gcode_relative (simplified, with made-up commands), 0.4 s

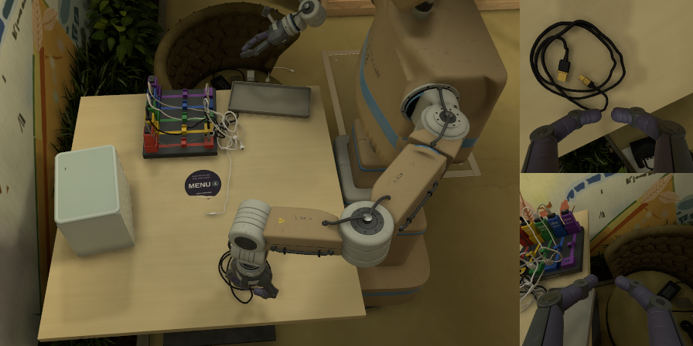R 419 -274 101, 83 5 -55, -11 -96 -24, 22, tips 0 -20 146, 0 19 147. L 420 475 39, 0 0 -100, -90 44 0, 11, tips 0 14 130, 0 -13 130. Base. Camera 429 899 1124, -3 -57 -82, -100 4 1

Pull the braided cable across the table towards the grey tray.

T1 G91 G1 X0.0 Y0.0 Z0.0 A0.0 B0.0 C0.0 S22.5
T2 G91 G1 X1.3 Y3.5 Z-26.2 A0.0 B0.2 C-3.4 S10.7
